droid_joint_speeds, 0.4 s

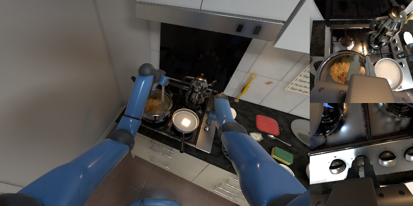R joints 17 46 29 0 -75 -82, 637 -384 87, -1 0 -100, 91 -41 -1, 16. L joints -19 41 78 15 -79 -18, 727 -60 366, 52 -44 -74, -64 -77 1, 14. Torso joints 839. Base. Head 0 50. Camera 106 1 911, 64 0 -77, 0 -100 0

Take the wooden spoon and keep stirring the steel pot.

[0.00, 0.00, 0.00, 0.00, 0.00, 0.00, 1.00, 0.00, 0.00, 0.00, 0.00, 0.00, 0.00, 1.00, 0.000, 0.000, 0.000, 0.000, 0.00, 0.00]
